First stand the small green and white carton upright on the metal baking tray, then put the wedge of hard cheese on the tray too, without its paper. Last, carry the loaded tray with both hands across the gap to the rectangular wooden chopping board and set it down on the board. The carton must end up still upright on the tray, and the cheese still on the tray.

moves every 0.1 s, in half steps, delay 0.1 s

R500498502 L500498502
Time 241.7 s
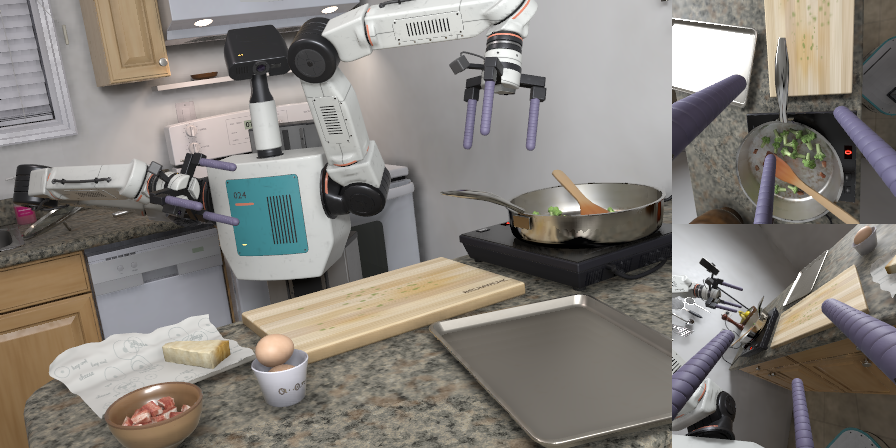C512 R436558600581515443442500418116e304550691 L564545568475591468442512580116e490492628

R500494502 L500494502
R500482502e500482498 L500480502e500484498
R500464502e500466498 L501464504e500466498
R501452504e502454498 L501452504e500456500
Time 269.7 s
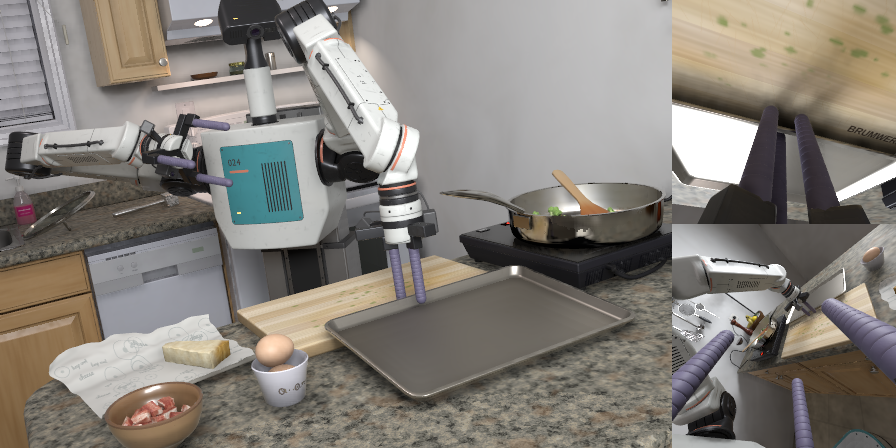C512 R436538600581515443442500418116e303529692 L519600532503600493555504584026e488482614

L477494534502502502500e485492517
L467494548e478488526
L464490553504500501500e477486530
L462490553506500501500
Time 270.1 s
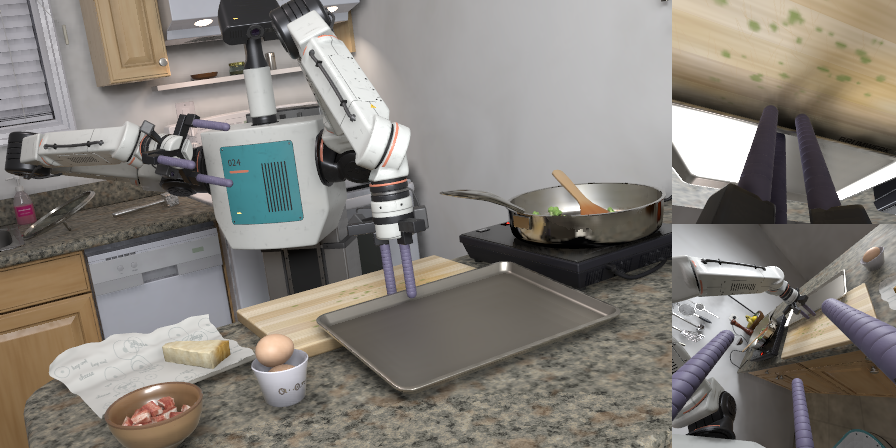C512 R436538599581515443442500418116e303529692 L515599539503600493555504583027e485479618

L464490551507500503500
L465490548507500505500
L474490541
L483494529504500501505
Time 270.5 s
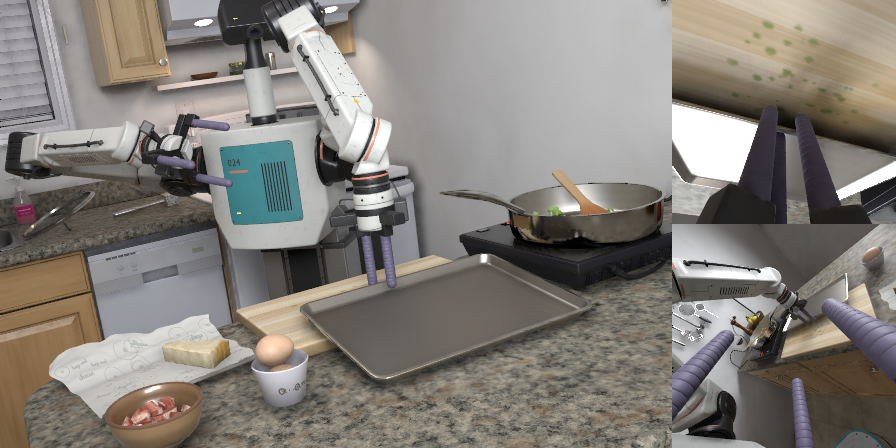C512 R436538600581515443442500418116e303529692 L507597549501600497555502584027e480475628

L488496516
L495498507502500502500
hold
hold
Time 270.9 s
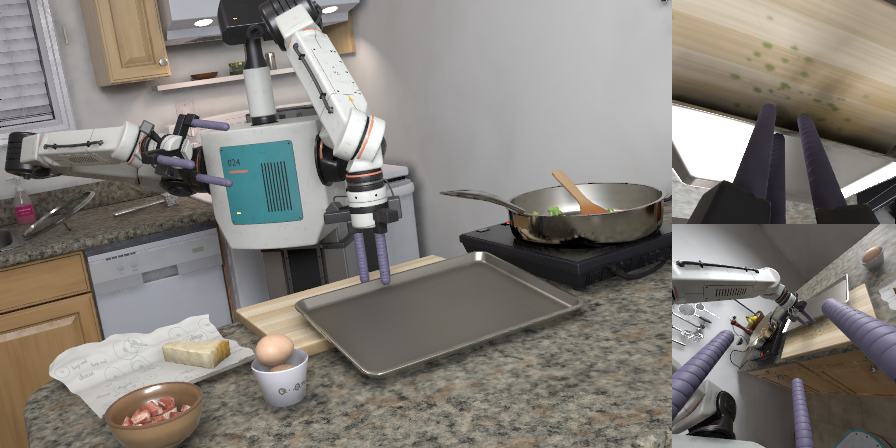C512 R436538600581515443442500418116e303529692 L506596551501600498555501584032e480475629

hold
L500488500
L502470498500500500508
L505444495
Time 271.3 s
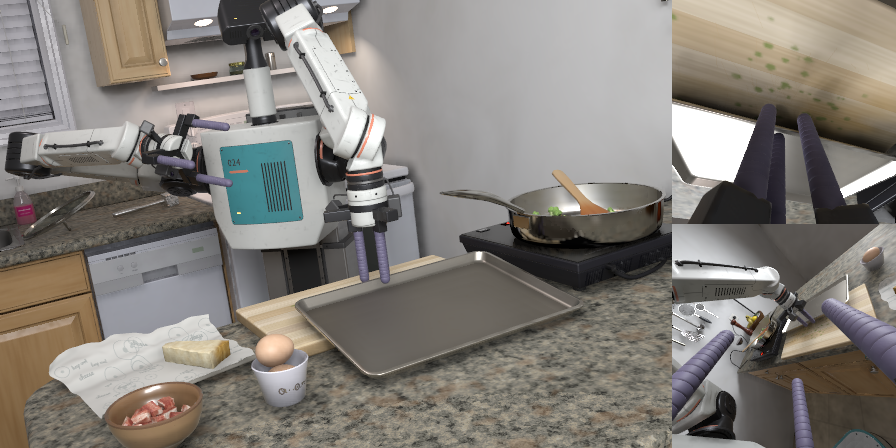C512 R436538600581515443442500418116e303529692 L506593551501600498555501584032e480474630

L509420494498498502509
L520406499493490509500
L531402503486480514500
L540402510483476517500e534470559
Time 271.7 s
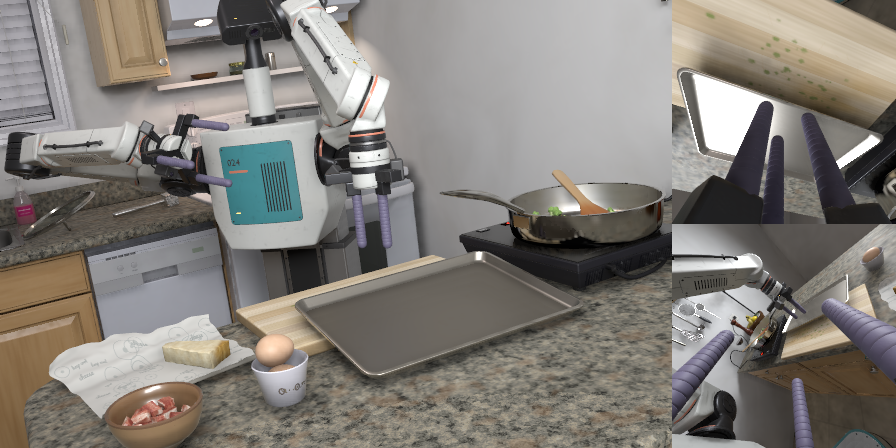C512 R435538600581515443442500418116e303529692 L508577550497600494550507586041e483470637

L545402513483476517500e532474560
L549408516483476517500e521482553
L554414519483476519503e488494538
L561424526483474519500e467504522
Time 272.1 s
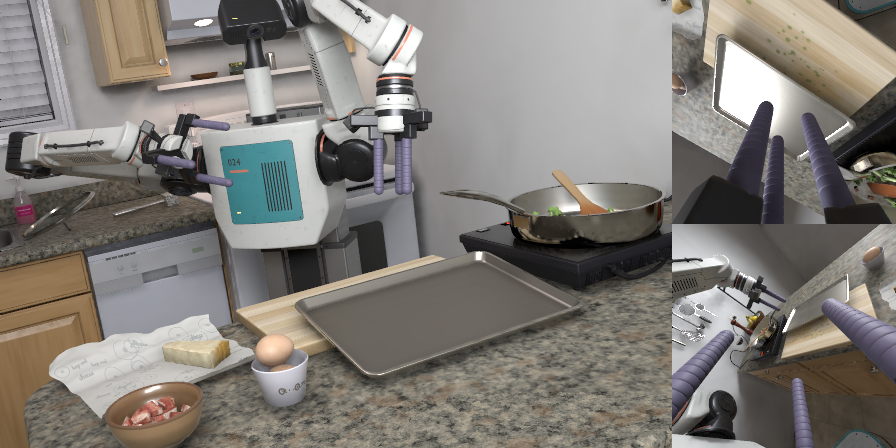C512 R436538600581515443442500418116e303529691 L519556553486597479531525592041e489464651

L570436531483474517500e470504513
L580454539481476517500e485502509
L586468544481476517500e501500504
L591478550483476517500e512498500
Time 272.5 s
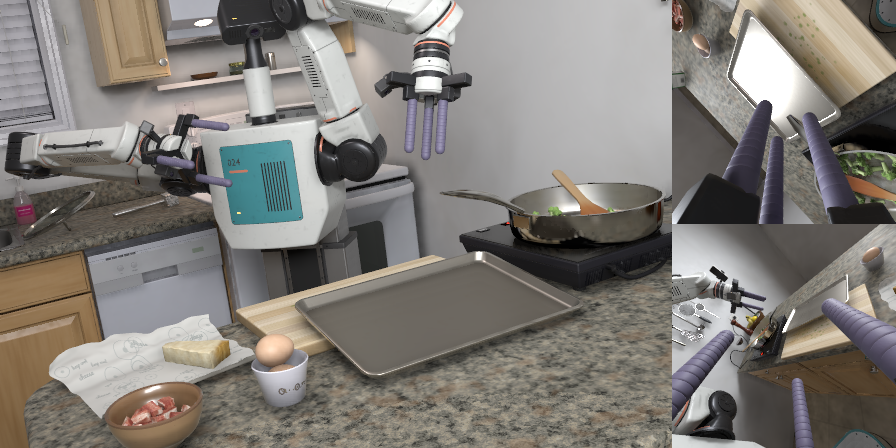C512 R436538600581515443442500418116e304529691 L534544560478590462509541591044e484465655

L592482552485476517500e523496494
L591486550485476517500e529494493
L590488552485476517500e535494492
L588492556483476517500e537496492
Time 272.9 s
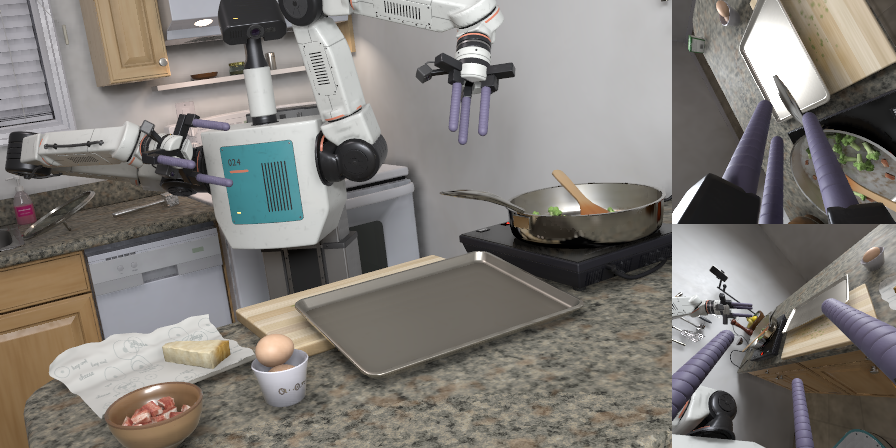C512 R436538600581515443442500418116e304529691 L557540572475580445483552583044e491463655

L587494561483476517503e541496491
L584496565483476517500e543496491
L578502568483476517500e543498491
L573508573483474517500e547500490
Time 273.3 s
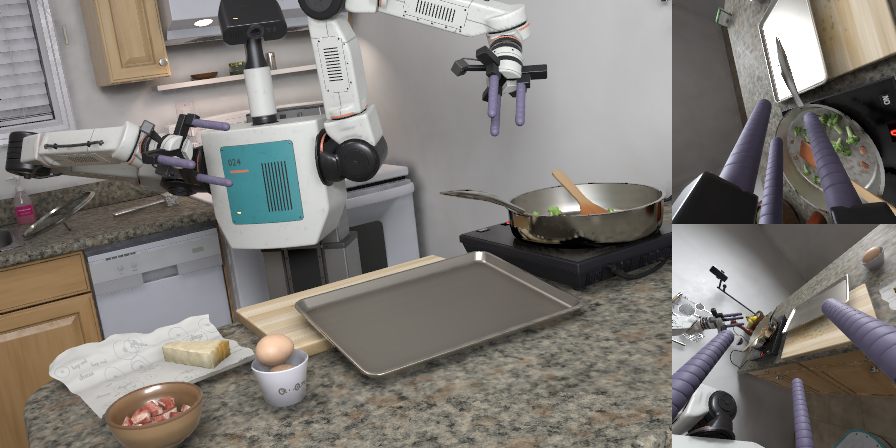C512 R436538600581515443442500418116e304529691 L573539584476569432464559572047e499462655

L570510578485476517500e549500492
L564514583485476517500e555502489
L561518585483476517500e559504488
L559520585483476517500e567508487
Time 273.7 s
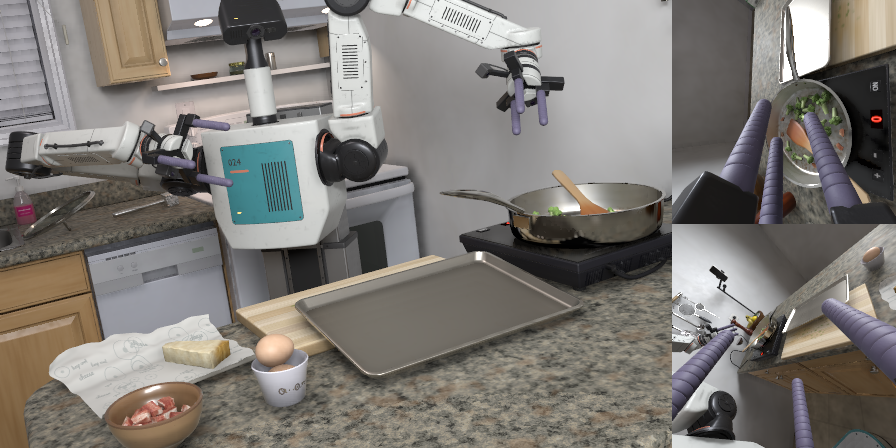C512 R436538600581515443442500418116e304529691 L588542601481557420444561556047e511462653

L557522584483476517503e572514484
L554530582483476517500e582520480
L550540579483476517500e590526479
L540556568483474517500e596534480
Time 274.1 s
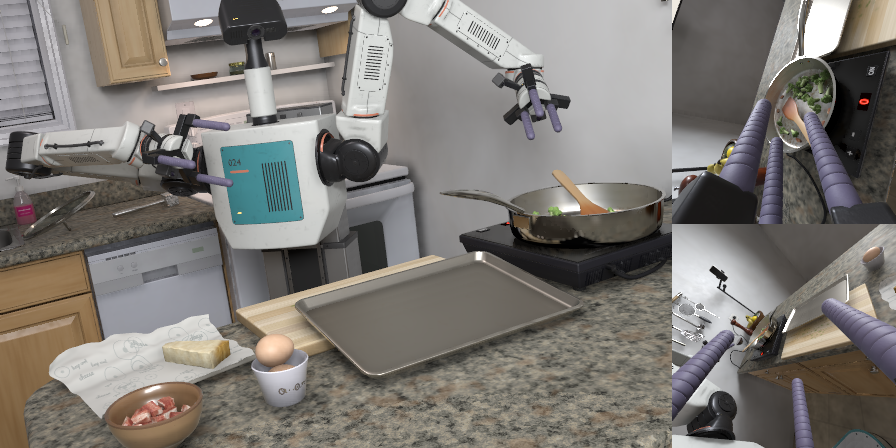C512 R436538600581515443442500418116e304529691 L601548620491543410427559536050e527465650

L530570558483474517500e600544479
L520576545483476517500e598550480
L512572535484480515500e588554481
L504554522489486510500e562544486
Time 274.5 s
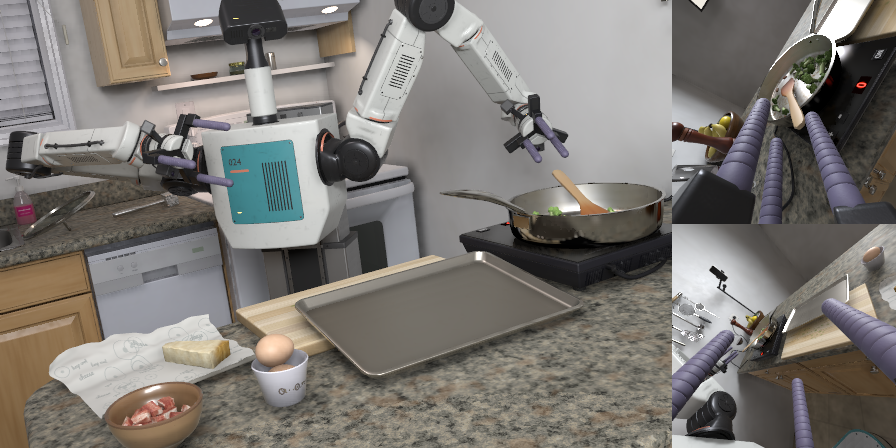C512 R436538600581515443442500418116e304529691 L607563631503530405415551514050e549475646

L500534514495492507500e537528490
L497514507
hold
L498498502
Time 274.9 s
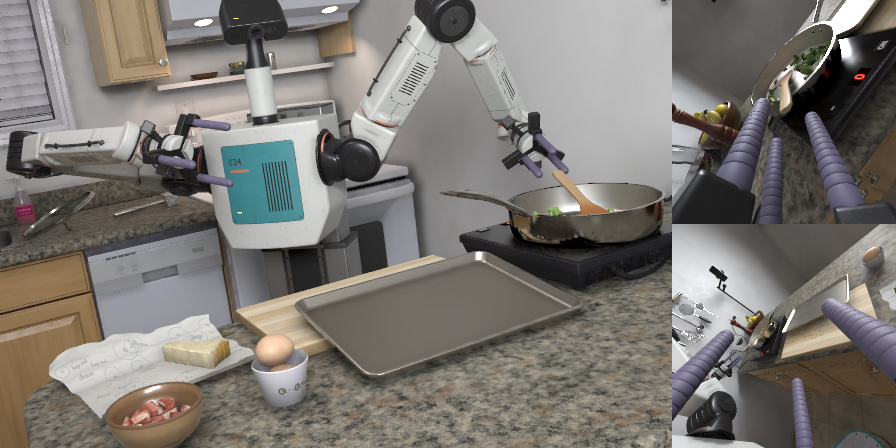C512 R436538600581516443442500418116e304529691 L607570633507527404413548507050e559481644

hold
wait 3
L496496501
hold
L498498502
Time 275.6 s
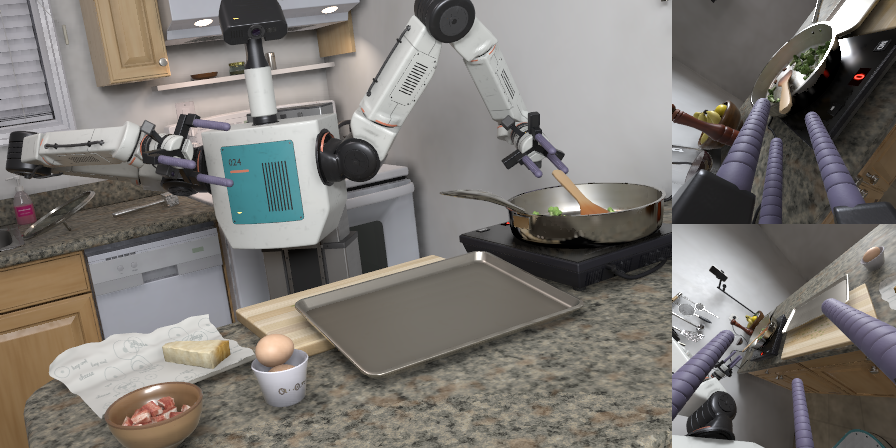C512 R436538600581516443442500418116e304529691 L607570633507527404413548508050e559481644

hold
hold
L499502492
L500508478498498500497
L500514464
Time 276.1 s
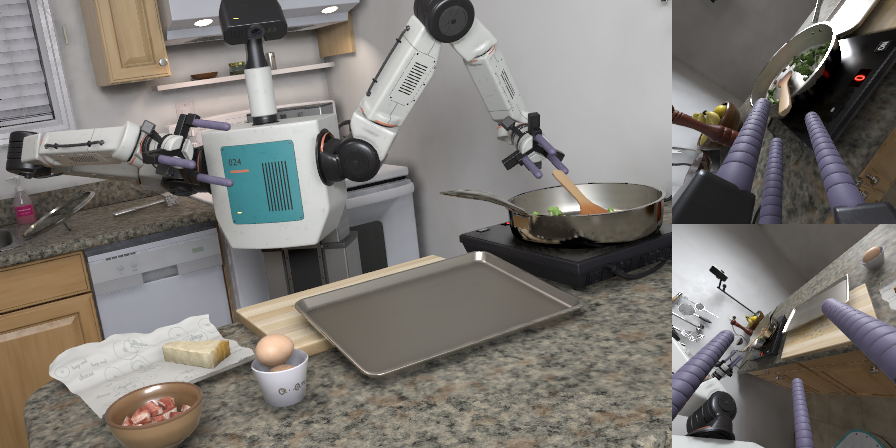C512 R436538600581515443442500418116e304529691 L607571631507527404413548507050e558481643

L500516453e497510470
L501514455500500500496e495510468
L502512463500500500493e494506477
L501508469e495504483
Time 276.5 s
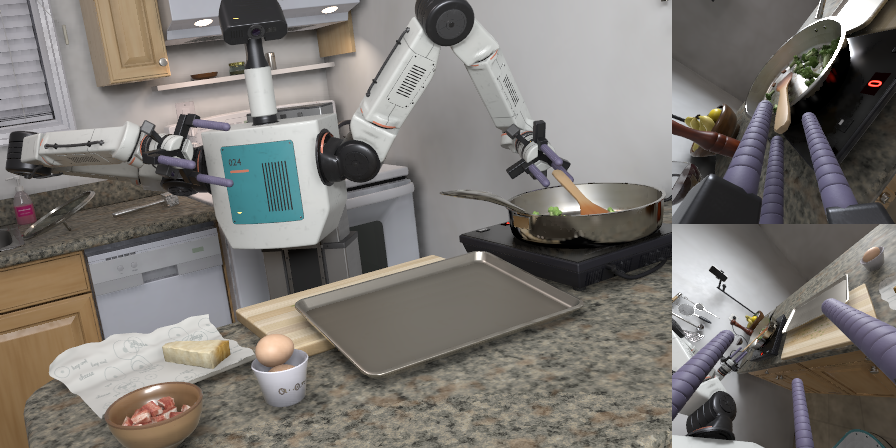C512 R436538599581516443442500418116e304529691 L608574621507527404412548507040e558483638

L500504476e495502485
L500502486
hold
hold
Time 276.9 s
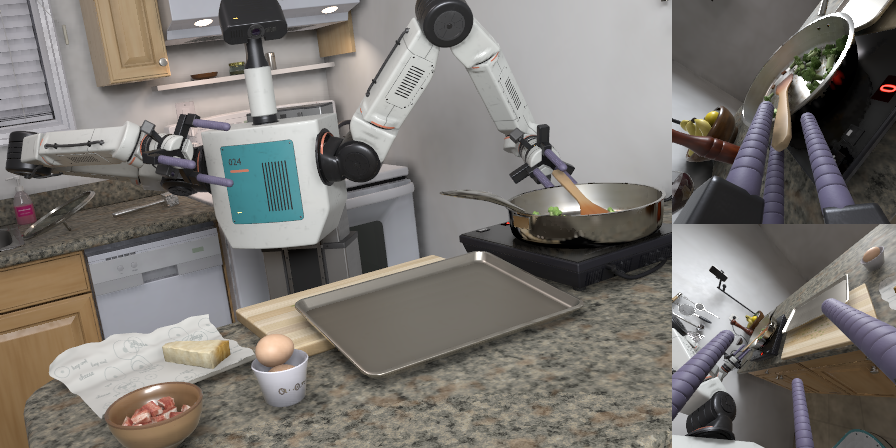C512 R436538600581516443442500418116e304529691 L608576617507527404413548507040e557484636

L501496504500500500488
hold
L498498502
hold
hold
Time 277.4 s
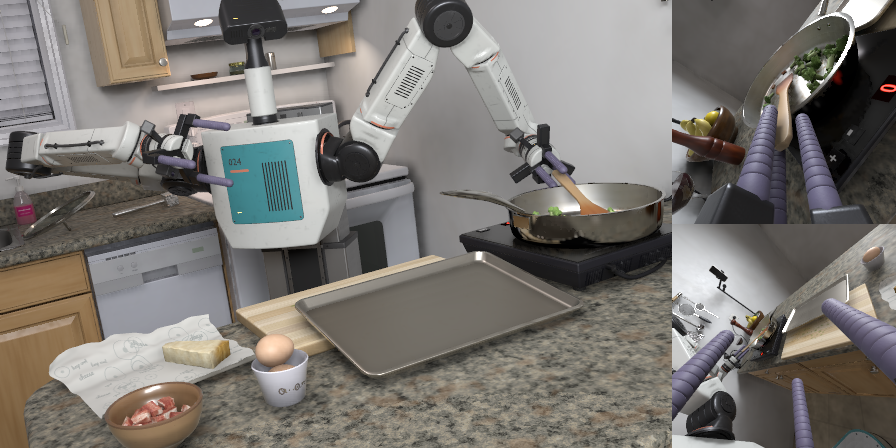C512 R436538600581515443442500418116e304529691 L608576617507527404412548507028e557483635

L498498502500500498491
hold
hold
L501498504500500500488
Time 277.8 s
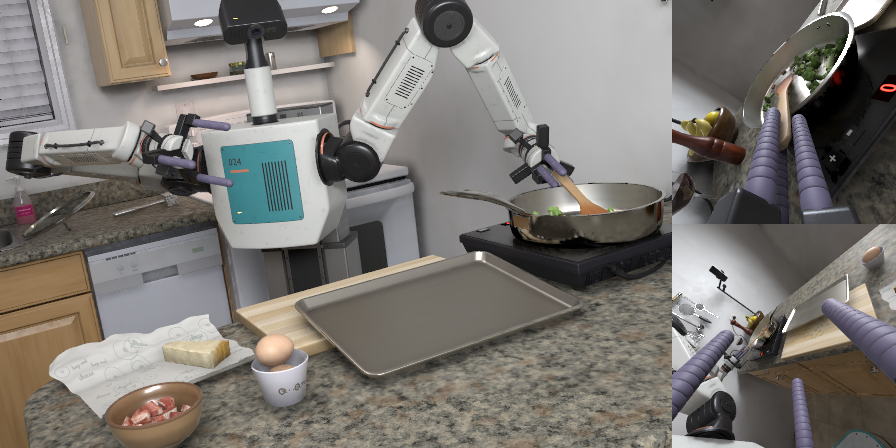C512 R436538600581515443442500418116e304529691 L608576617508527404413549507019e557483635

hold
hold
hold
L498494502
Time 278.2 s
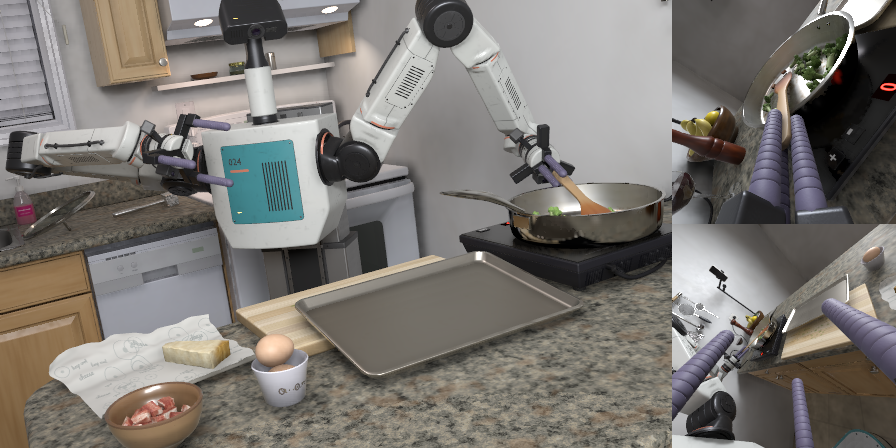C512 R436538600581516443442500418116e304529691 L608576617507527404413548507013e557484635

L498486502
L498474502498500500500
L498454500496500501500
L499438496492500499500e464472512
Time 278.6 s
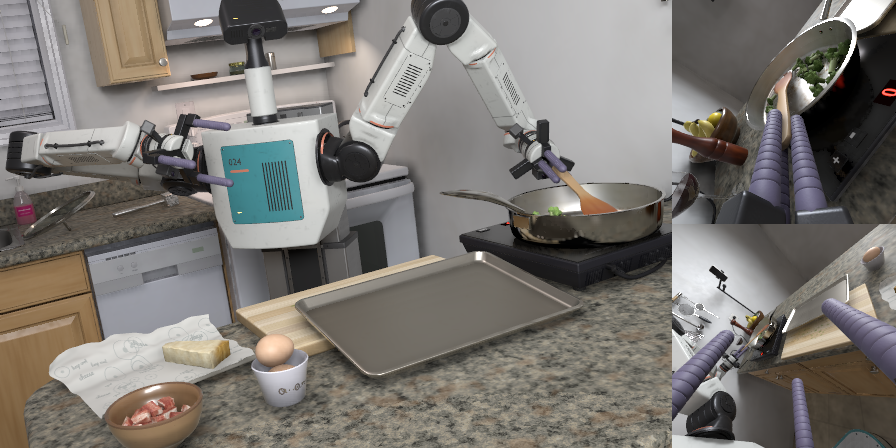C512 R436538600581516443442500418116e304529691 L608572617507526404413548506013e555482636

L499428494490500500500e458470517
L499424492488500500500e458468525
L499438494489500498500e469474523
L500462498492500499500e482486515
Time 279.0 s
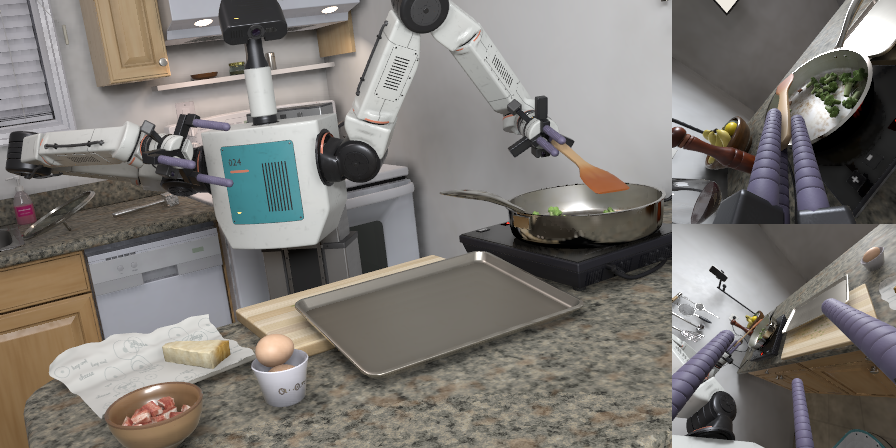C512 R436538600581515443442500418116e304529691 L608556614508519402413549503015e544474641

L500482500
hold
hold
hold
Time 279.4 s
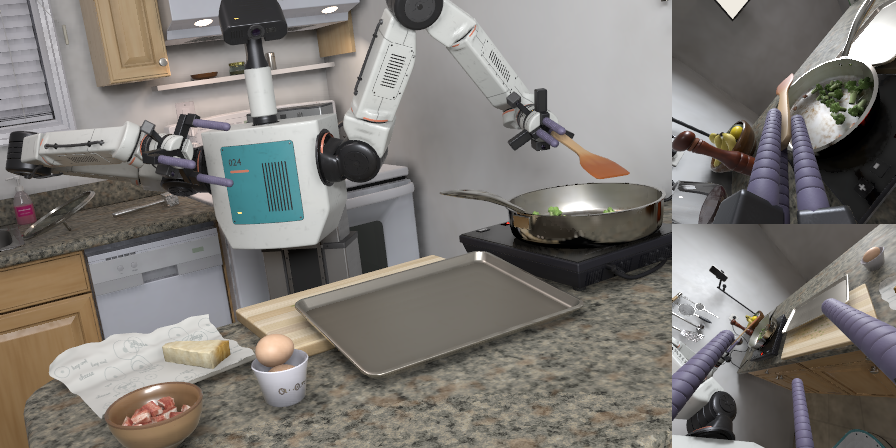C512 R436538600581515443442500418116e304529691 L608553614508517402413549502015e543473642

R488500486502502502500 L496492490
R474504468509506503492 L492482477
R467514459513510504500 L486470454498502498500
R463524460517514505486 L479458433498504498500e442488471
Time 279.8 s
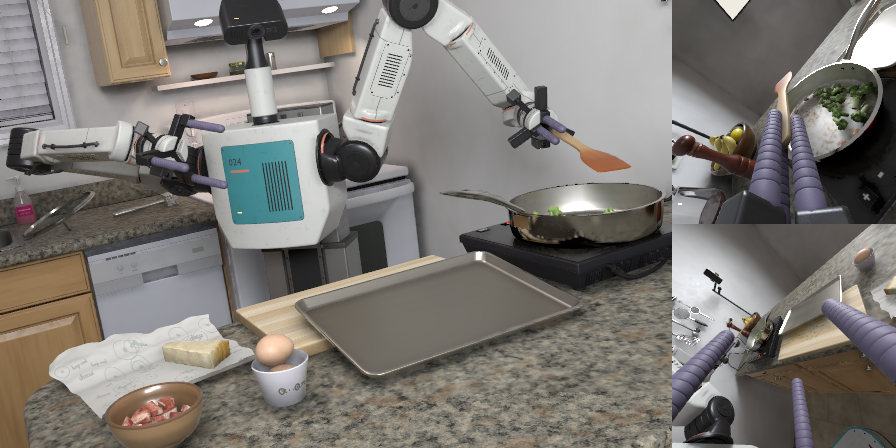C512 R433539595579519441440503420110e304527692 L607551610507517402413549502013e541472641

R462526464519516505500 L472452417e429490463
R460528466521516505494 L469452410498504500500e423492464
R459530470521516507500 L464456409e426496468
R461530472521516507494 L461464409498504500500e428500467
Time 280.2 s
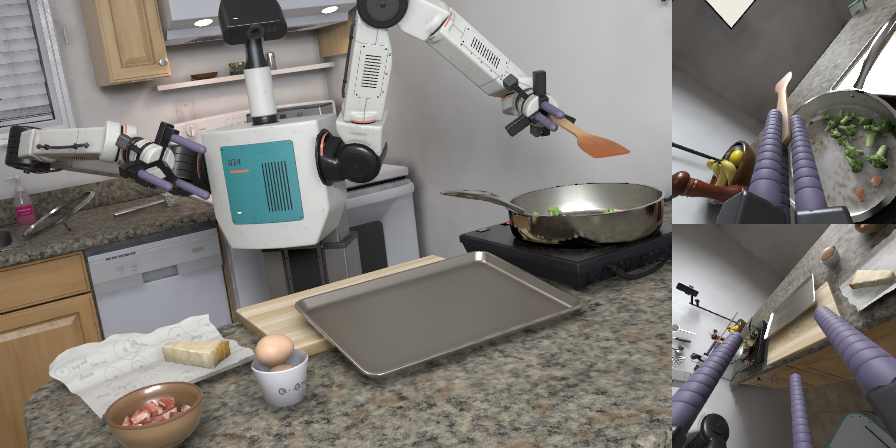C512 R424545586571531437431512429096e305526691 L601542591505517401413549504013e526470634

R462530476521518507500 L454474408498504500500e430506467
R460530478519518507494 L448484407498504500500e432510469
R460528480519516507500 L444492408498504500500e434514468
R461530484521516507494 L442496410500506500500e436518470
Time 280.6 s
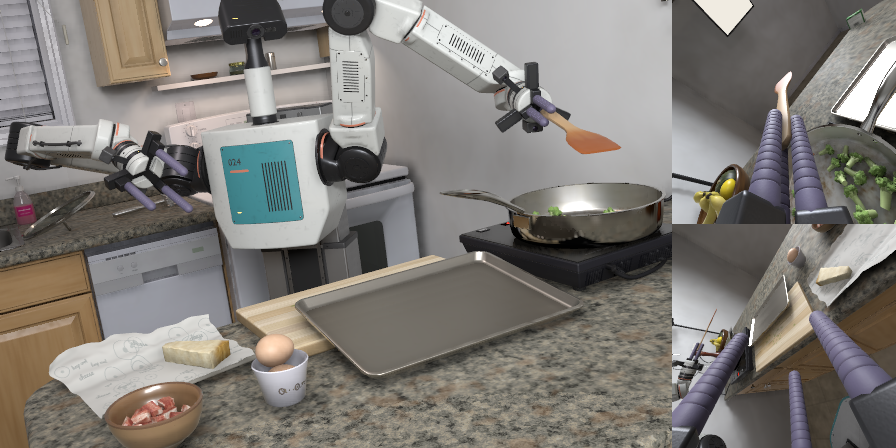C512 R415552580561544434422519440084e305524690 L590537570502516401413549506013e510471627

R461530486521516507500 L442498410e439520472
R460528490519516507494 L442498410500504500500e444516481
R464530500519516507500 L442500410500506500500e453512488
R469532509521516507494 L442500410e465506500
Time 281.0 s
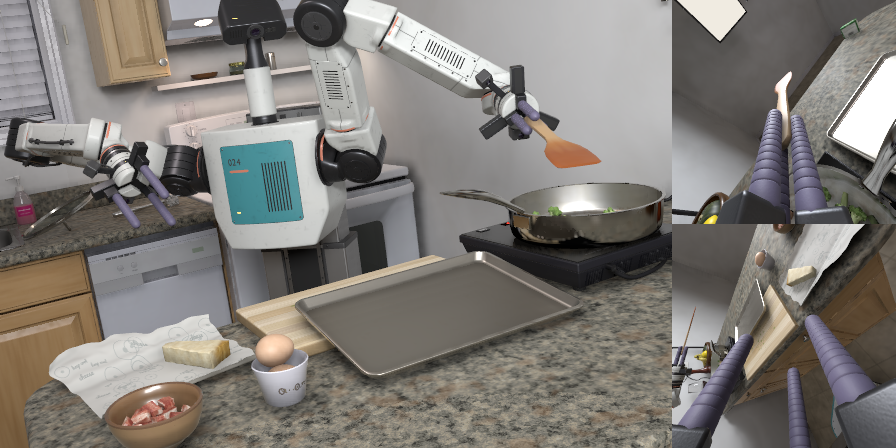C512 R407559577551557436415524453072e306521690 L577537549498517401413549510013e497475621

R472532515521516507500 L444498410498504498500e467506499
R470532517521516507494 L442498410500506500500e476504500
R471532519521516507500 L442500410500506500500
R471530521521516507495 L442500410
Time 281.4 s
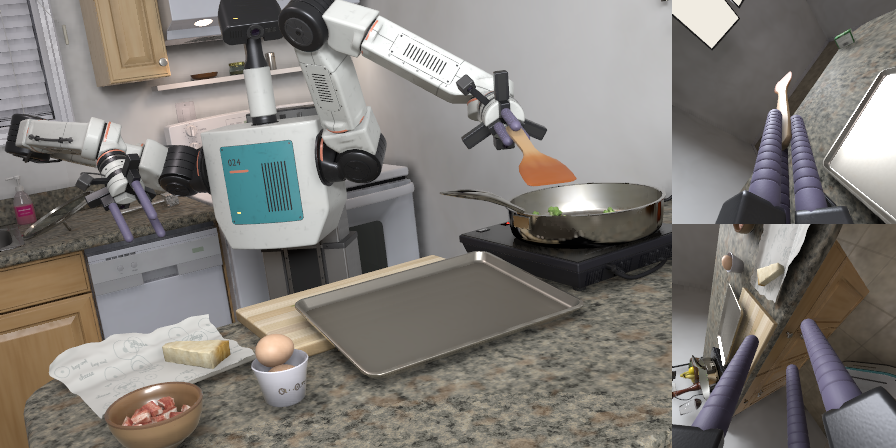C512 R400567580541569440409527468060e307519690 L564538528494517402414549514013e490476621

R471528523519516507500 L442504410500504500500e488510490
R472528525519516507494 L442504410500506500500e501506492
R472526529521516507500 L445504412e495516481
R473524531521516507494 L445508412500504500500e498516478
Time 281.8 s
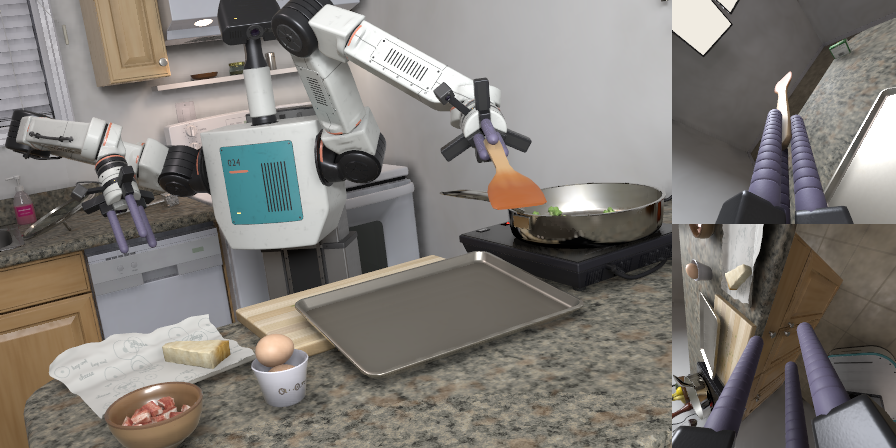C512 R394574585531579447405526484049e308517691 L551539508491517402415549517013e487479619

R473522531521516507500 L442512410502504500500e497522472
R477520530519514507500 L445512412e486532464
R482516523515510506500 L443514412500502500500e479540457
R488510516511508504500 L443516412502504500500e480546455
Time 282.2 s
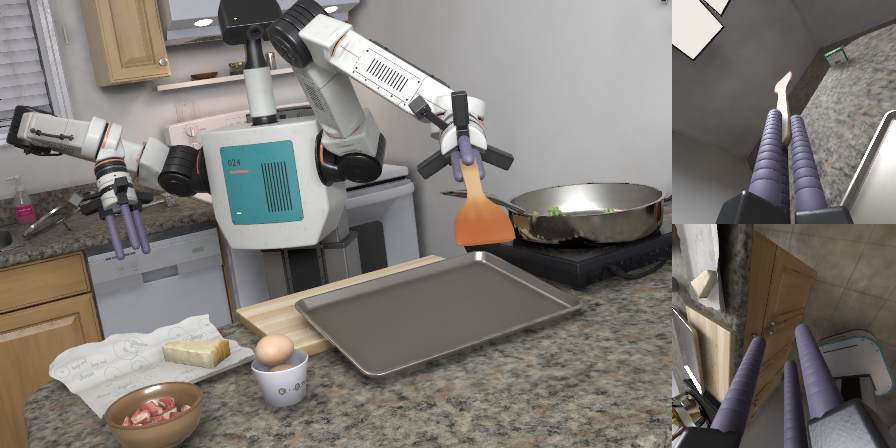C512 R388579591521588458403523499043e309514692 L536543485488519403415549520013e484486611

R494504511 L443518412502504500500e485550456
R499498506502502502497 L445518414e488552455
L447522415500502500500e492554453
R502498502 L449528415502504500500e500560449
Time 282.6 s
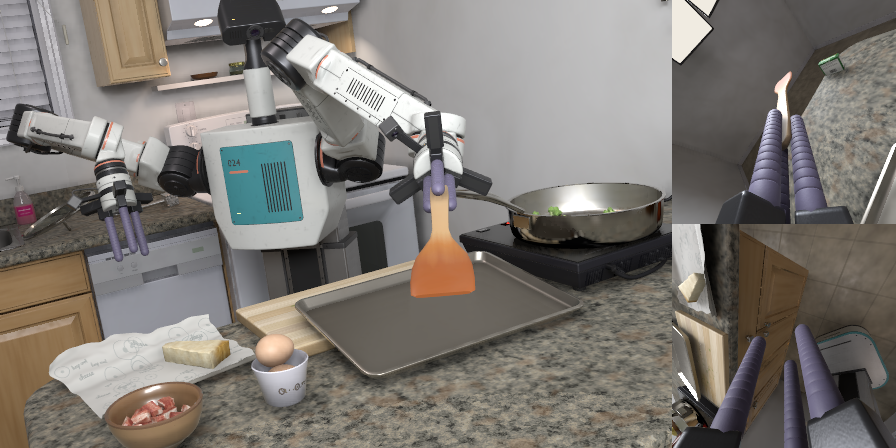C512 R387579593519590460402522502040e310513692 L523549465486521403416548523013e480496602

L455538414502504498500e508568448
L460546415500504498500e513576445
L464552419499504496500e517582444
L473560421499504494500e525590445
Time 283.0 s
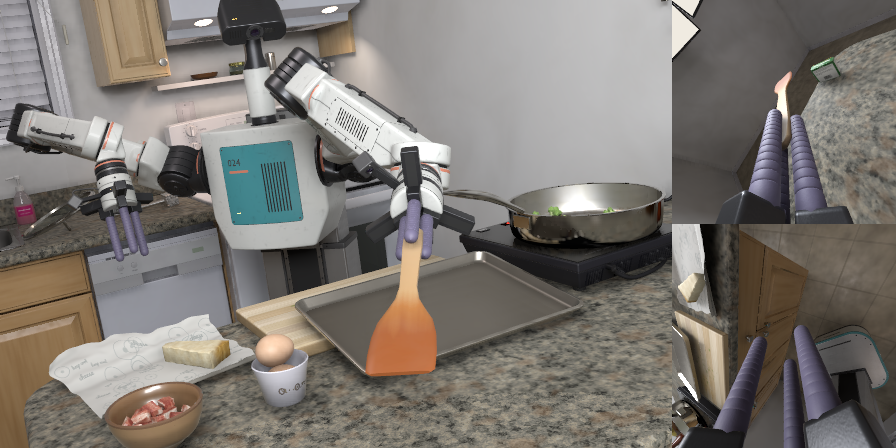C512 R387580593519590460402522502040e310513692 L513560446483523404417549527013e482511591

R500498502 L478566427497506494500e534598448
L485568434497506494500
L490564443e553590463
L494554452499502496500e558584468
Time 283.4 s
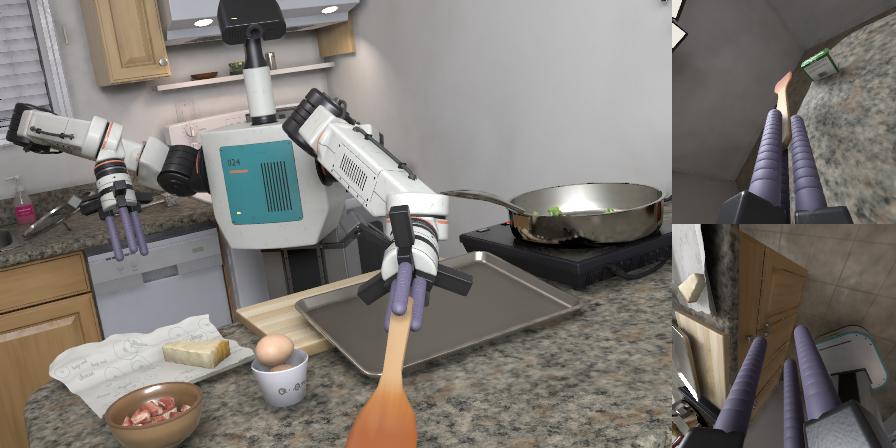C512 R387580592519590460402522502040e310513692 L508574432480524405420552530013e488526583

L498540462499504496500e551584477
L500528474
L500516486497502496500
L501502496
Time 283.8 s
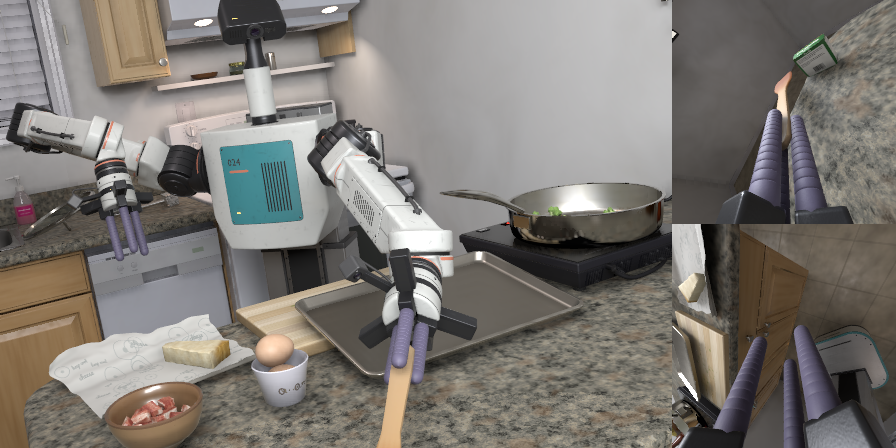C512 R387580592519590460402522502040e310513692 L506584424479524405422554532013e498544578

hold
hold
hold
hold
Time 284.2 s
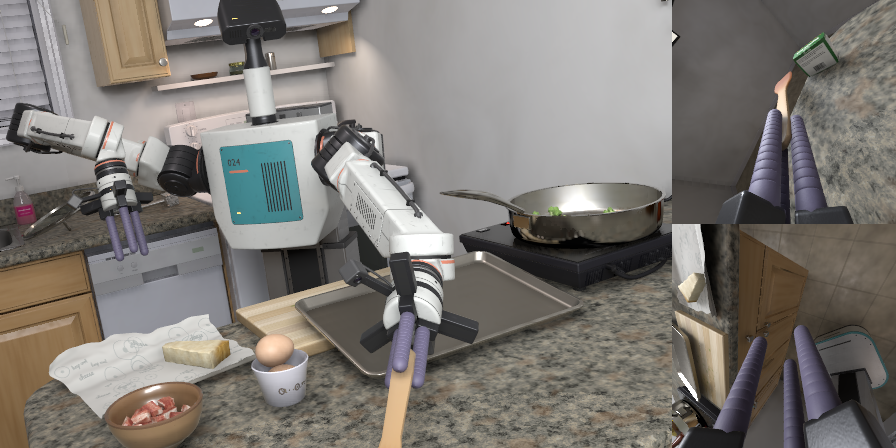C512 R387580592519590460402522502040e310513692 L506584423479524405422555531013e499544578

hold
R501498504 L503496506
hold
L501496506
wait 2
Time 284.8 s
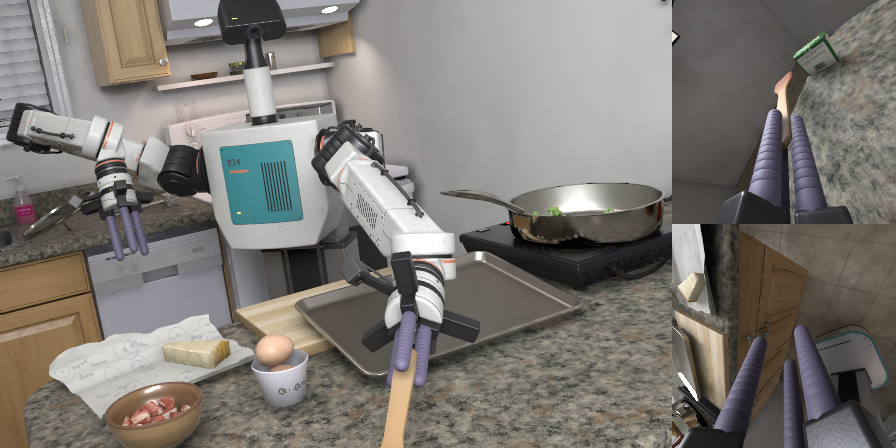C512 R387580593519590460402522502040e310513692 L507583424479524405422555531013e499544578

L497504505
L495514505
L490526504
L487532504500502502500e516528497
L481526507500506502500
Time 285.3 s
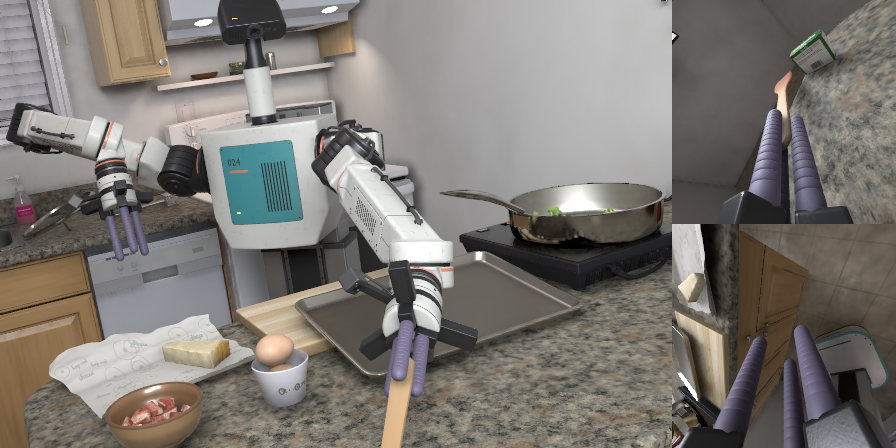C512 R387580593519590460402522502040e310513692 L505587424479524405422555532013e499546578

L478514512500510500500
L468506517500514500500
L465496520502516500500
L463490520504516499500
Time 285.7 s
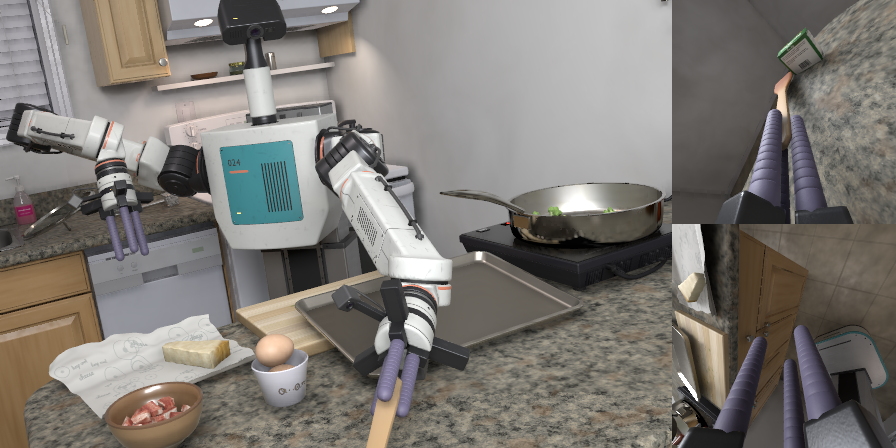C512 R387580593519590460402522502040e310513692 L500592425472524407424554537013e500547577

L465488520504514499500
L467490522502512498500
L469490521502512498500
L473490519504510499500
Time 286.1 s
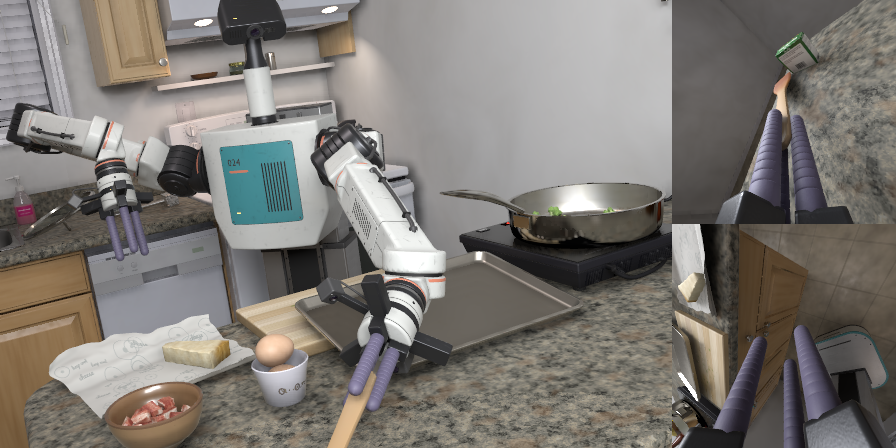C512 R387580593519590460402522502040e310513692 L493591429463527411429554546013e498543578

L482490513504506499500
L495484509
L511476504
L515454506498496500500e492484503
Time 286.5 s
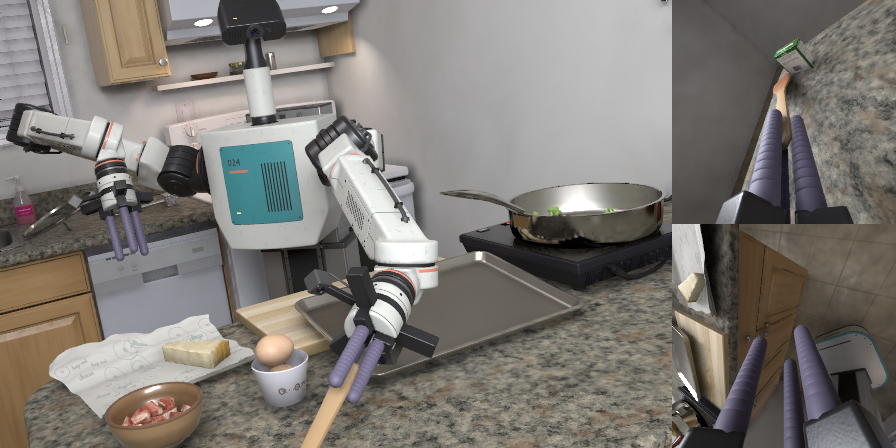C512 R387580593519590460402522502040e310513692 L489588431459530414432553551013e497539579

L510430509496492501500
L492410513494488503500
L476406512494486503500
L448426503497482505500e440470520
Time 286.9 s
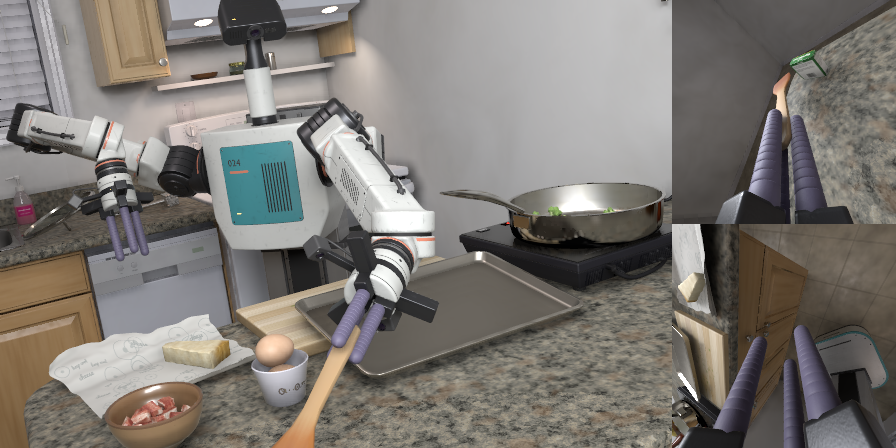C512 R387580593519590460402522502040e310513692 L489573432464526410428554544013e490525583

L422454493497478507500e428500516
L407474491497476507500e426514516
L404480498499476508500e430516518
L404482508503474508500e435514521
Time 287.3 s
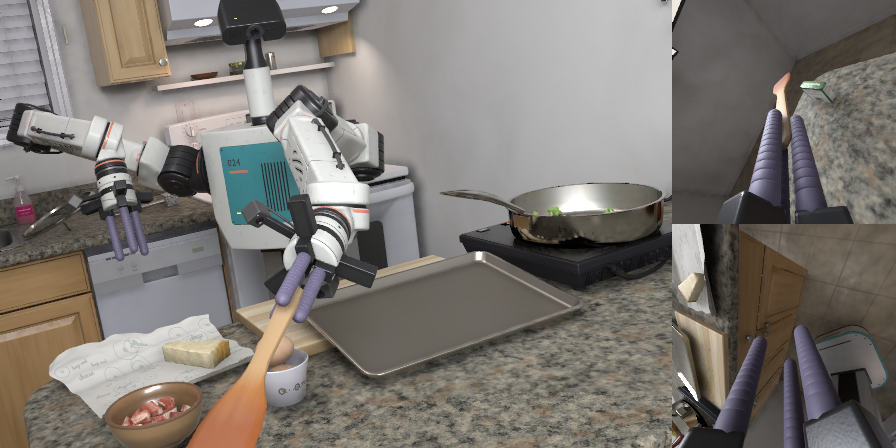C512 R387580593519590460402522502040e310513692 L472563431478524405420551531013e474525588

L406486520503474508500e447506521
L408492530505476505500
L411496537507478505500
L414498545507478507500e474492516
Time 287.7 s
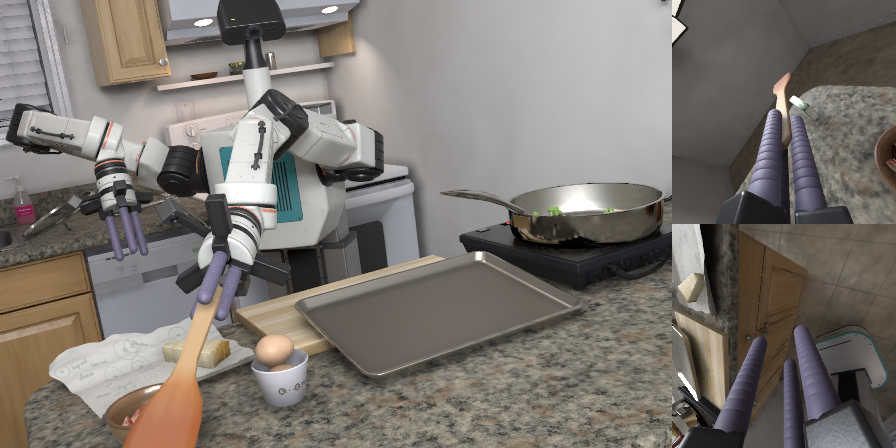C512 R387580593519590460402522502040e310513692 L451561435495527404413546517013e464523593

L421508550509478507500e476500514
L435520545511482504500
L453536534513486504500
L477538518511494502500
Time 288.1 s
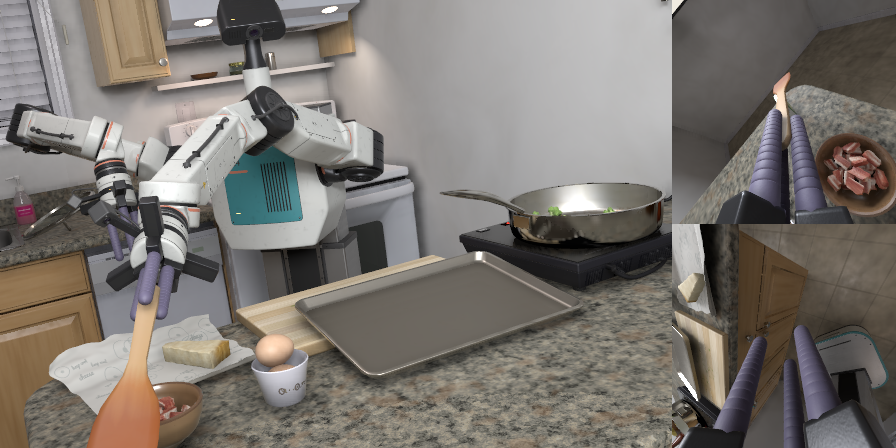C512 R386580593519590460402522502040e310513692 L434564444509534406409542507013e459523596

L497530505509498503500
L506514499
L506502501
hold
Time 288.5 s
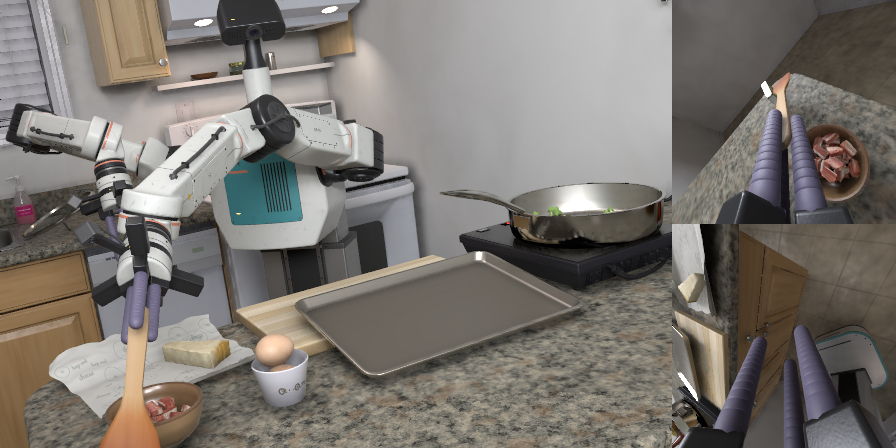C512 R387580593519590460402522502040e310513692 L433570445510539409409540507013e460525595

hold
L502506500
L503518493
L508532485
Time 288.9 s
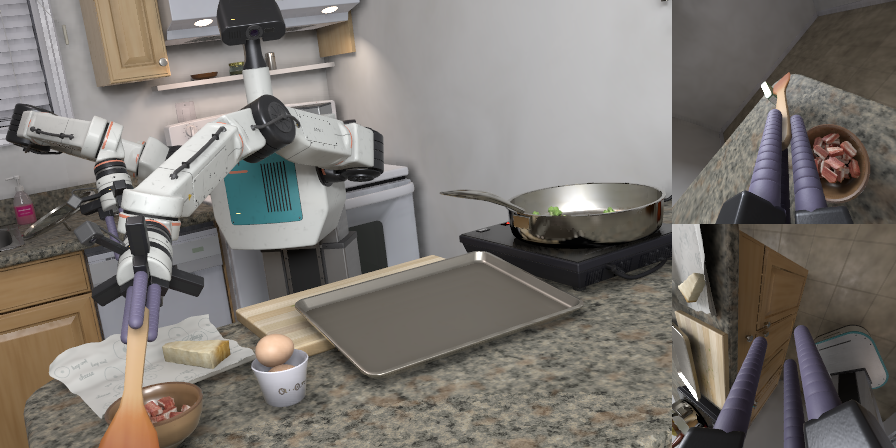C512 R387580593519589460402522502040e310513692 L432570445510539409409540507013e460526594

L507542479498502498500
L509546478
L513542482498502500500
L521528492
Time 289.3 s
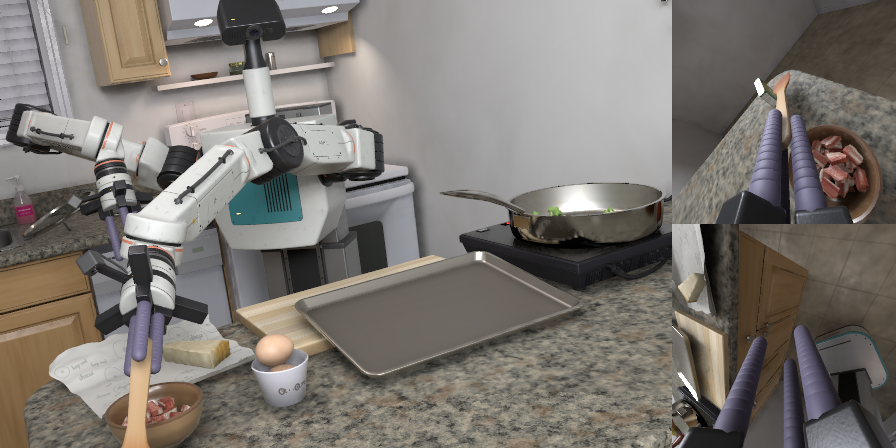C512 R387580593519590460402522502040e310513692 L433579440510539408409541507013e463538589

L533516503
L537500506502496500500
L539492504506492501500
L541486501509492503500
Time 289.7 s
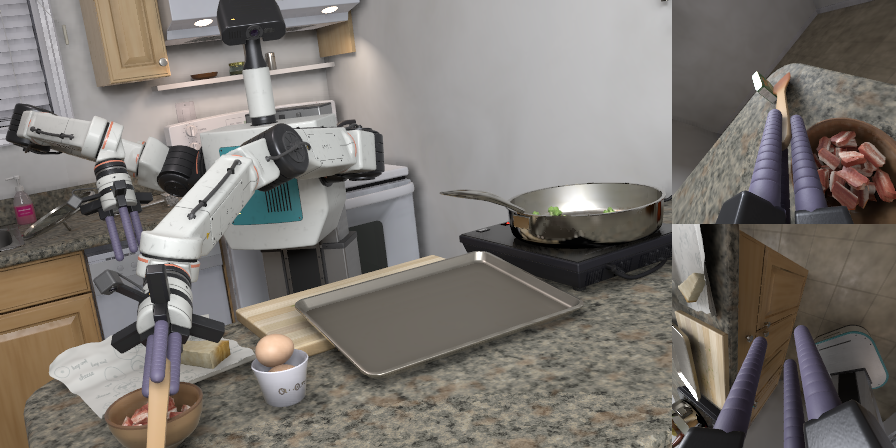C512 R387580593519590460402522502040e310513692 L440584438511540409409541507013e466539587

L543486501508494501500
L541486503506494501500
L541488503504494501500
L539490506504492499500
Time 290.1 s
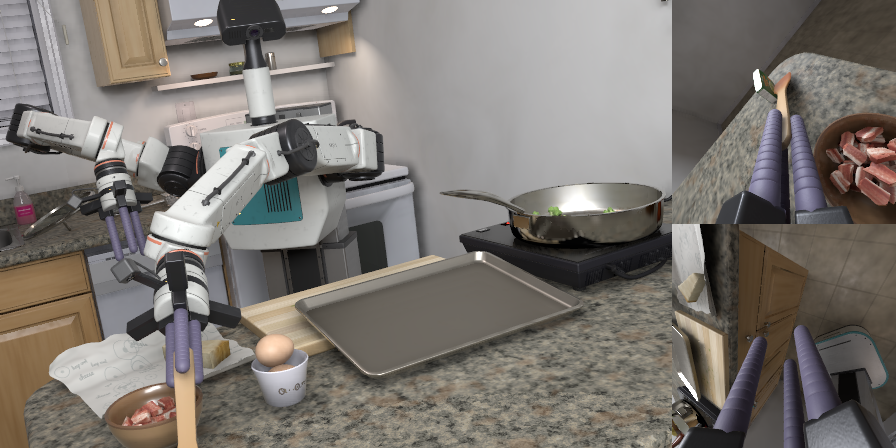C512 R387580593519590460402522502040e310513692 L447582437514545412408539505013e470537586

L541492505502490500500
L544496507500488500500
L544498507500486500500
L534498509500488500500
